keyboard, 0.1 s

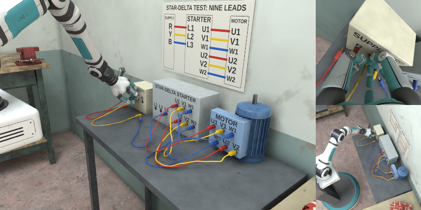R -116 424 1226, 58 72 38, 34 21 -92, 7, tips 0 -12 140, 6 -3 138, 7 7 139, -3 13 141, -11 -9 141. Base. Camera 493, 0 35 94, 100 0 0

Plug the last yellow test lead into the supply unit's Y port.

> middle 0 1 -1
